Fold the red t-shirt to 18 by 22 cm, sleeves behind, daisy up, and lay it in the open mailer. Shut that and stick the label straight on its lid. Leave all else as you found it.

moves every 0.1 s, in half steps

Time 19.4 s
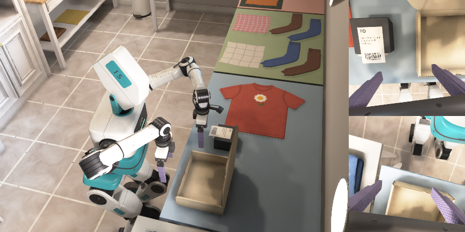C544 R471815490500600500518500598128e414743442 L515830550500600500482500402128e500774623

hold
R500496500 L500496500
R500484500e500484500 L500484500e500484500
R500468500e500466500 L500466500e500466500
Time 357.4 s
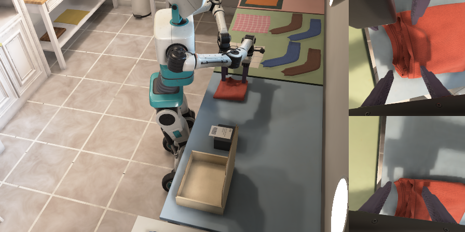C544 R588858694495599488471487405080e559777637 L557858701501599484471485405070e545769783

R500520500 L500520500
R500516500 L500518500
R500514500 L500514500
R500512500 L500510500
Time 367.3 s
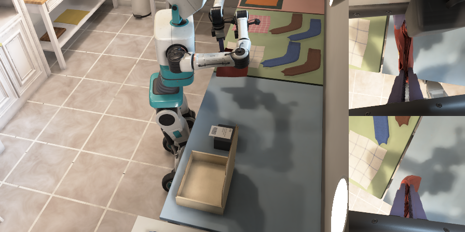C544 R582802689513598516503516401009e563752605 L551802689514599498502498400008e552736765

R499480520504492498500 L499480512502492498500
R499482520504492500500 L501482510502492498500
R499482518504492498500 L500482508502492500500
R499484518504494498500 L499484508502494500500
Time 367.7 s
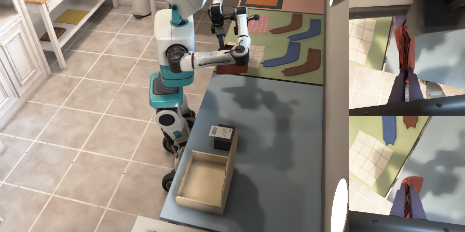C544 R582798693513597519508518402009e563750608 L551798692515599500507499400008e550733766

R501486516502494498500 L499486508502494498500e494484506
R501488516502494498500 L499488508502494498500e494484506
R499488514502494498500 L500488508502494500500
R499488514502494498500 L500490508502496500500
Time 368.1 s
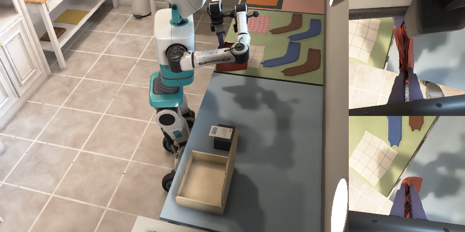C544 R582795696514597521512519403009e563748610 L551795693516599501511500401008e549730767

R501490514 L500490506500496498500
R501492512502496500500 L498490506500496498500
R501490510504496500500 L498490506500496500500
R501490510504496498500 L500492506502496500500
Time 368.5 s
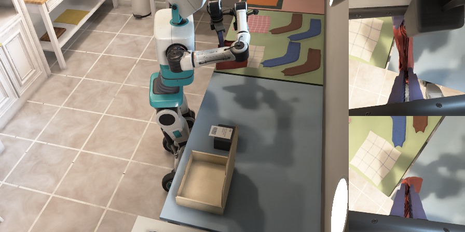C544 R582793699514596523515520403009e563747612 L551793695517599502514499401008e548729768

R501492510502496498500 L500492506502496500500
R500496508
hold
hold
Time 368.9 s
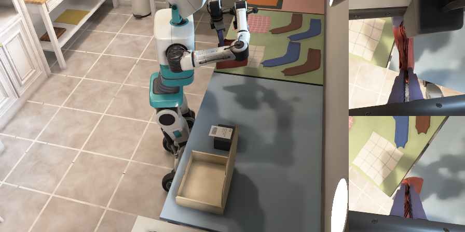C544 R582792700514596523517521404009e563747613 L551792696517599503515500401008e548729768

hold
hold
hold
hold
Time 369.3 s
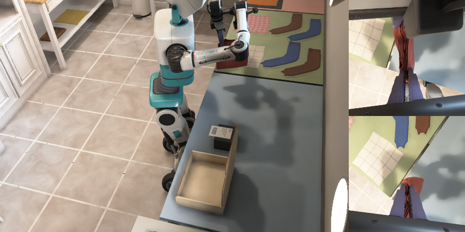C544 R582792700514596523517521404009e563747613 L551792696517599503515500401008e548729768

hold
hold
B498500504
B496500511
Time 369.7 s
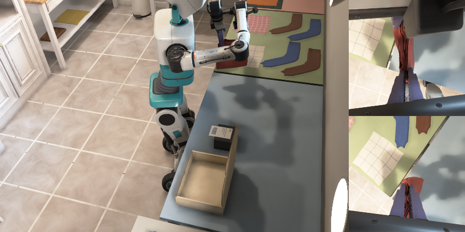C544 R581792701514596524518521404009e563747613 L550792696517599503516500401008e547729768

B493500520
B490500527
R498500502 B486500534
B484499541
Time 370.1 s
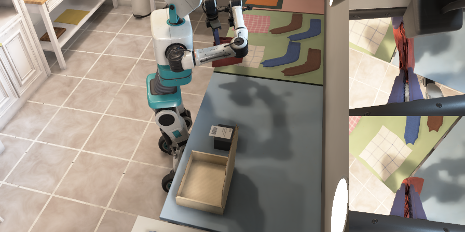C544 R575792709512596524524521405009e563747620 L544792702517599504523500403008e535729774

L498498502 B482499547
L500498502500498500500 B480499553
R500500500500498500500 B477499559
L498500500 B475498564
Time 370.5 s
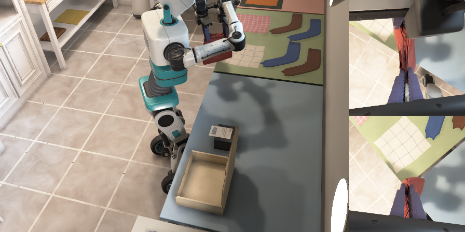C544 R557792726507596526542521412009e562747635 L528792714515599507541500409008e510729782

R498498500 B473498569
B472498573
B471498576
R498500502 B470498579
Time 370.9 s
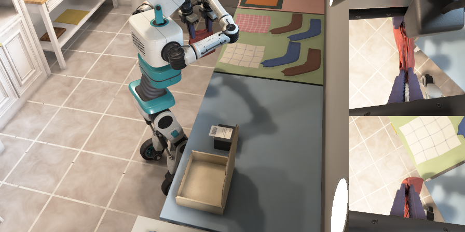C544 R530792742501596527561521423009e556747654 L505792723514599510561500420008e473729786

B469498581
B469498582
B469497582
L500500500 B469497582
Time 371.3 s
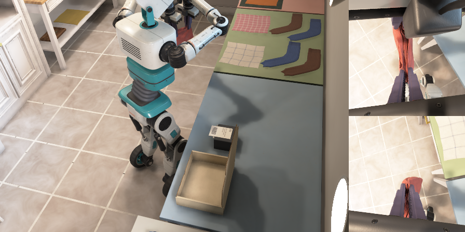C544 R498792753494596526578521441009e545747674 L478792728511599513579500438008e432729780

B469498581
B469498580
B470498578
B471498575
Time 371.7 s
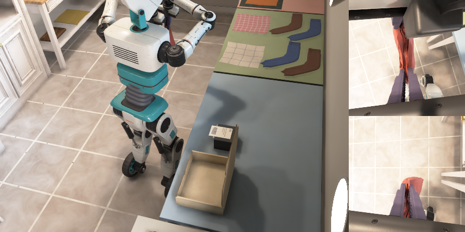C544 R465792754488596524590521461009e530747689 L452792725507599516591500459008e394729765

B473498571
R502500500 B475498567
B476499562
B478499557
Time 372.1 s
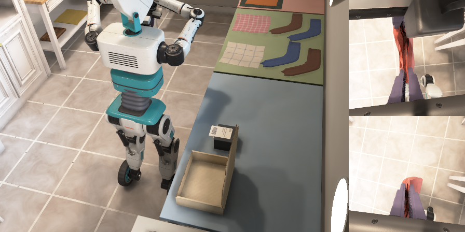C544 R438792750484596521596521480009e514747699 L431792719504599517598500478008e365729745

B481499551
B483499544
B485500537
R502500500 L502500500 B488500531
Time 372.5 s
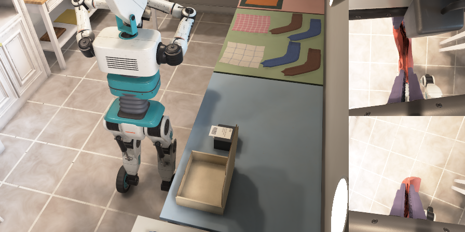C544 R422792744481596519598521493009e503747704 L419792712502599517600500491008e349729729

B491500524
B494500516
R504500502 B497500508
R502500500 B497500502
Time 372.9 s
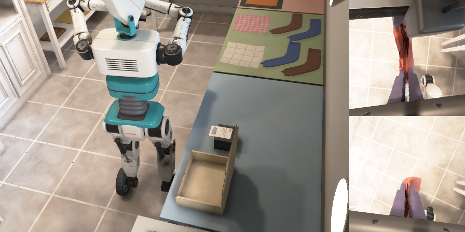C544 R417792742480596518598521497009e498747705 L415792710501599517600500495008e343729722

B490500500
B478500500
B465500501
B455500501
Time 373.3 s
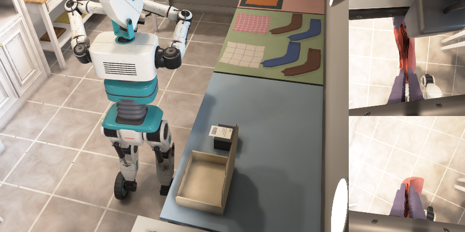C544 R415792731480596518598521497009e497747697 L413792699501599517600500495008e342729714

B447500500
B441500500
B437500501
L500498498 B435500501
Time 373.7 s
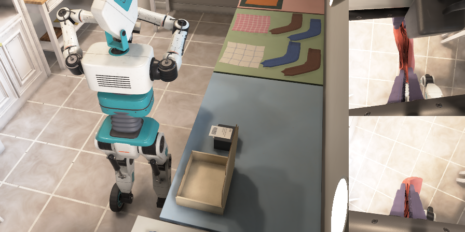C544 R409792705480596518598521497009e492747672 L408792673501599517600500495008e337729689

B436500501
B439500500
B444500500
B450500500
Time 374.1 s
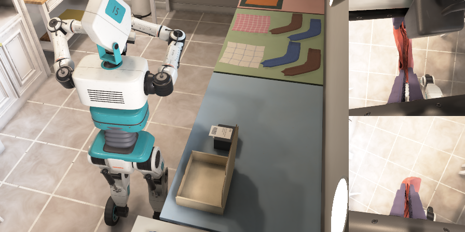C544 R404792679480596518598521497009e487747646 L403792647501598517600500495008e332729662

B458500501
B469500501
B480500500
hold
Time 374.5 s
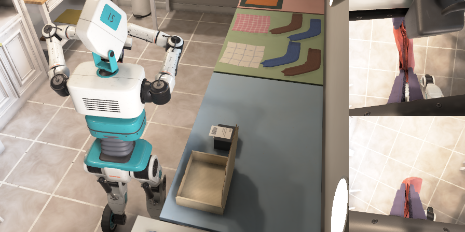C544 R402792666480596519598521497009e484747631 L400792635501598517600500495008e329729648

hold
hold
hold
hold
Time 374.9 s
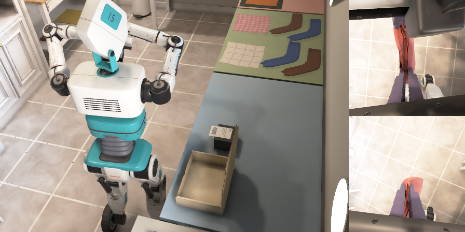C544 R402792668480596518598521497009e484747631 L400792636501599517600500495008e329729648

hold
hold
hold
hold
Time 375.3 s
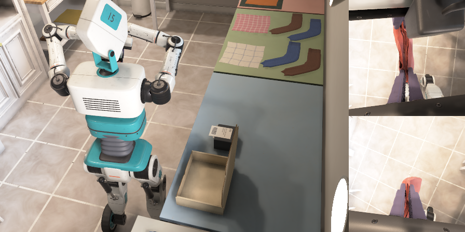C544 R402792667480596518598521497009e484747631 L400792636501599517600500495008e329729648

hold
hold
hold
hold
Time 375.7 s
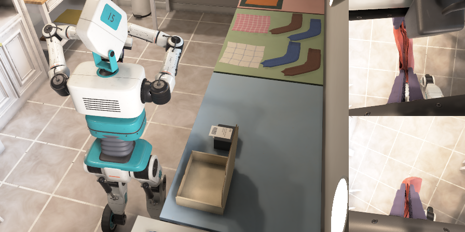C544 R402792667480596518598521497009e484747631 L400792636501599517600500495008e329729648

hold
hold
hold
hold
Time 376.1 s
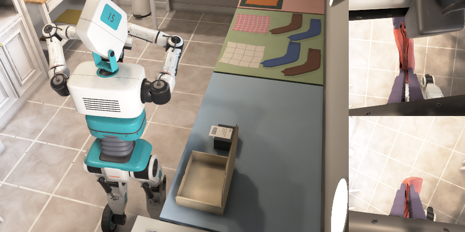C544 R402792667480596518598521497009e484747631 L400792636501599517600500495008e329729647

hold
hold
hold
hold
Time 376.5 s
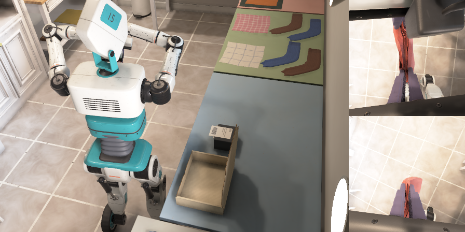C544 R402792667480596518598521497009e484747631 L400792636501599517600500495008e329729647

hold
hold
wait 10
B500500498
B500500494
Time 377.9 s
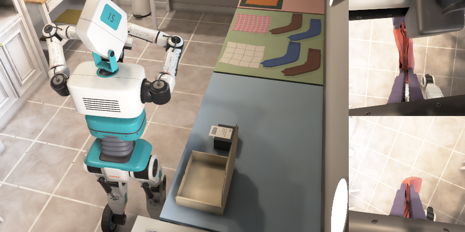C544 R402792667480596518598521497009e484747631 L401792636501599517600500495008e329729648

B500500488
B500500482
B500500476
R502500500 B500500471
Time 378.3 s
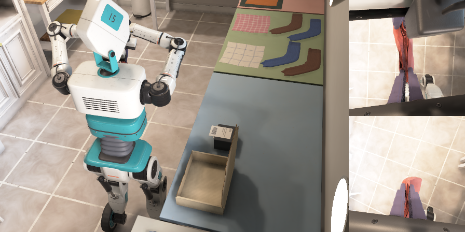C544 R409792667481596519597521491009e488747627 L406792636502599517599500489008e334729651

B500500465
L502500500 B500500459
B500500454
B500500450
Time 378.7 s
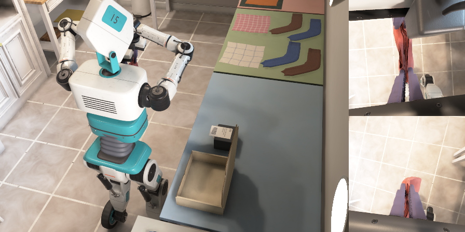C544 R424792666484596522595521479009e496747616 L416792635504599517597500476008e346729660

B500500445
B500500440
R502500500500502500500 B500500436
B500500432
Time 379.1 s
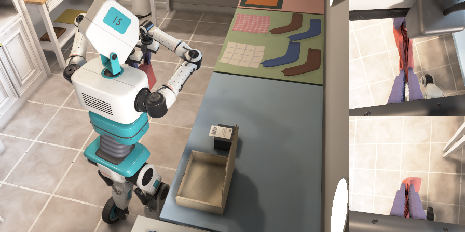C544 R441792661487596524591521463009e506747599 L429792632506599516592500461008e366729668

L500500500500502500500 B500500429
B500500426
B500500423
B500500421
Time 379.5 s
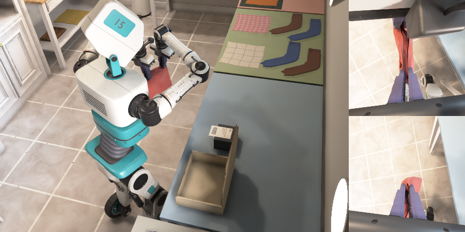C544 R467792649494596527578521441009e513747575 L448792624510599514579500438008e392729675

B500500419
B500500417
L500498498 B500500416
B500500415
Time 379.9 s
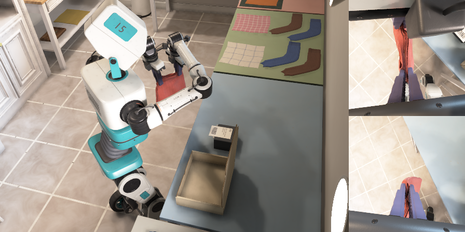C544 R489792630501596527561521424009e515747547 L464792611513599511561500420008e423729674

B500500415
L500500500 B500500416
B500500416
B500500417
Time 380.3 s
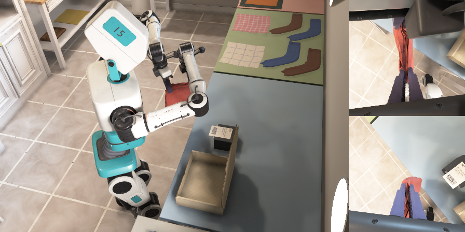C544 R505792606508596526539521410009e509747520 L476792594516599507538500408008e453729665

B500500419
B500500421
B500500422
B500500425
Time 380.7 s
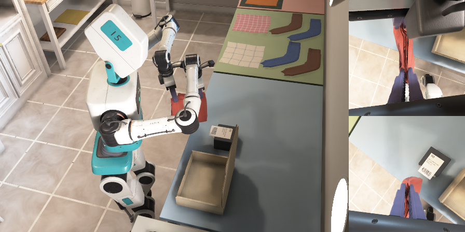C544 R515792580514596524517521404009e497747496 L483792576517599503515500401008e478729651

B500500428
B500500432
B500500435
B500500439
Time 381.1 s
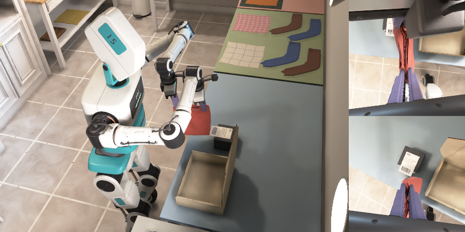C544 R517792558518596520496521402009e482747478 L486792559517599499494500400008e497729633

B500500444
B500500449
L500500502 B500500454
B500500458
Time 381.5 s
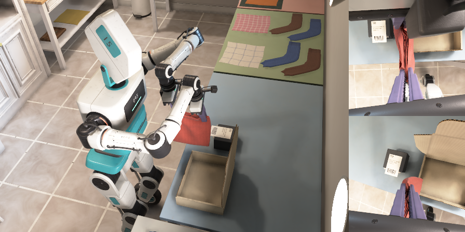C544 R516792540521596517482521404009e469747466 L486792547517599497479500402008e508729618

B500500464
R500500502 B500500469
B500500475
B500500481
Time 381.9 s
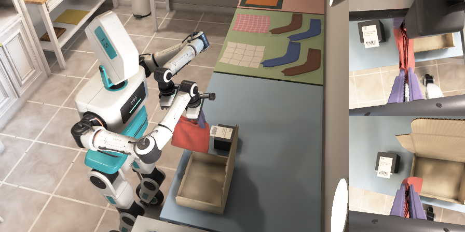C544 R515792531523596515473521406009e460747461 L485792540516599495470500404008e513729608

B500500487
L500500502 B500500493
hold
hold
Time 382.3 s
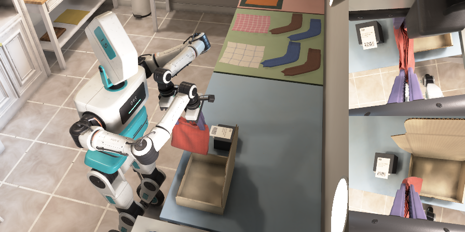C544 R514792529523596515471521407009e458747459 L484792539516599495469500405008e515729605

hold
hold
hold
hold
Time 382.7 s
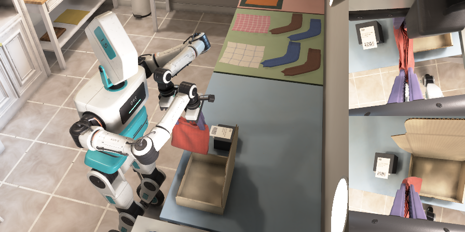C544 R514792529523596515471521406009e458747459 L484792539516599495469500405008e515729605

hold
hold
R506500498 L506500498
R510500497500500498500 L510500495500500498500
R512500497 L512500495
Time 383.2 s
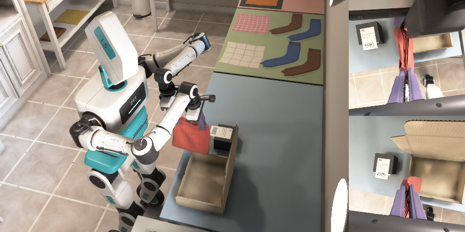C544 R515792529523596515472521406009e458747460 L485792539517598495469500405008e515729605

R512500497500502496500 L512500495500500496500
R514500495 L514500495
R516500495500500498500 L514500495
R516502495500500496500 L516500495498500496500
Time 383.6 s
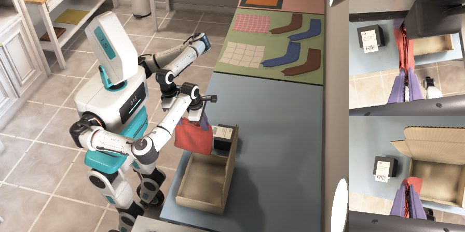C544 R518792528525596515472522406009e458747460 L488792538518598495469501405008e515729605

R518502495 L518500495
R518500495502502496500 L518500493500502496500
R520500495502502496500 L520502493500500496500
R522502493500500494500 L519502491500500494500
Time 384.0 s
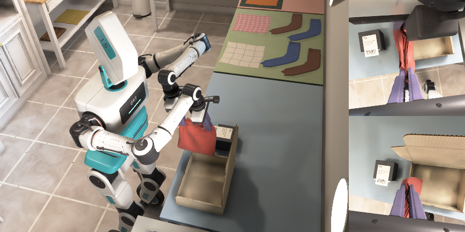C544 R522792527528595515472523407009e458748460 L492792536521598494470501405008e515730605

R524502495500500494500 L521502491500500494500
R524502495500502494500 L521502491500500494500
R524504493502502494500 L524502493498500494500
R526504492502500494500 L524504493498500494500
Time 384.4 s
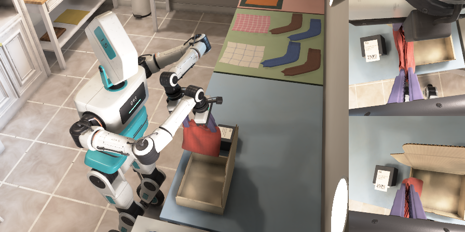C544 R527793525532593515473524407009e458749460 L497793534526596493470502405008e515731605

R526504492500500492500 L524504493500500494500
R526506494500502492500 L523504491500500492500
R524506493500502492500 L523506491498500492500
R524506493501500492500 L523506491498500492500
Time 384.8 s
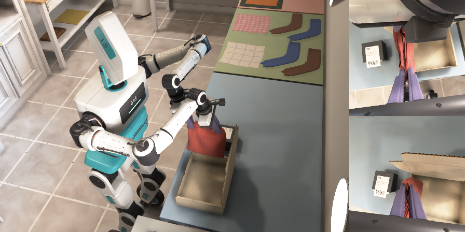C544 R533794524537592515475525407009e458750460 L503794532530595493471502404008e516731604

R524508495501500490500 L522506493498500492500
R522510495501500490500 L518508493497500490500
R518510497500502492500 L516508495499500490500
R514508497500502492500 L514508495500500492500
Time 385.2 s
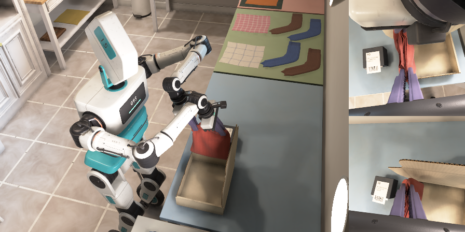C544 R537796523543589515477527407009e458752459 L507796531537593492471503404008e516732603

R512510497501500490500 L512510495498500492500
R510514497501500492500 L508514498500500494500e500498496
R508518498 L506518500
R506522500502500498500 L506520500500500496500
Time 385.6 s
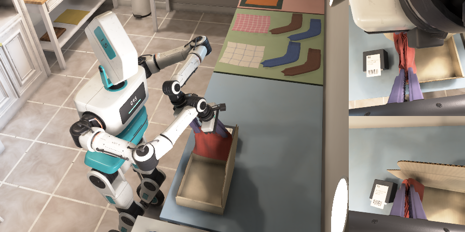C544 R540799522547587516478529407009e458754458 L509799530540591492472504404008e516732602

R504524502 L504524500
R504524502502502498500 L502524500502502498500
R502524502 L500522500
R502524502 L500522500
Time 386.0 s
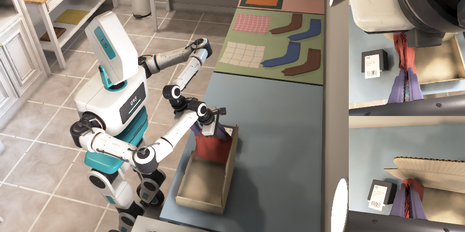C544 R540804523548586516478530407009e457757457 L510804530542591492472505404008e517735601

R502522500502500498500 L500522500
R502522500 L500520502502500500500
R500522500 L500520502
R500520502 L500520500
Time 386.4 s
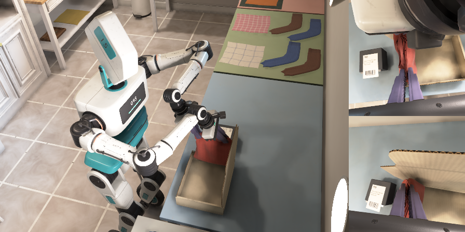C544 R540809523549586517479531407009e457760456 L510809531542591493472506404008e518737600

R502518502 L498518500
R502518500 L500516500500500498500
R500516500 L500514500
R500514500502500500500 L500514500
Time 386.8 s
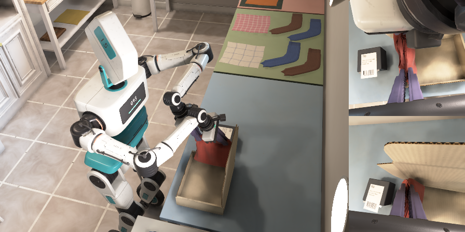C544 R541813523549586517479531407009e457762457 L510813531542590493472506404008e518739599

R500514502 L498514500
R502514500 L498512502
R502512500 L500510502
R500510500 L500510500502500500500
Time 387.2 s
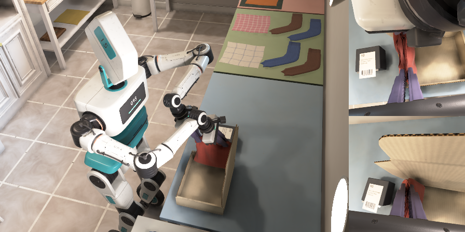C544 R541816523548586518479531407009e457764456 L510816531542590493472506404008e518741599

R500510502 L500508500
R502508500 L500508500
R502508500 L500508502
R500508502 L500508502
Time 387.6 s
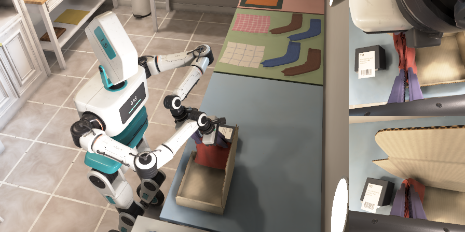C544 R541818523549586518479531407009e457765457 L510818531542590494472507404008e519742598

R500508502 L500506500
hold
hold
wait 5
R500502500 L498502502
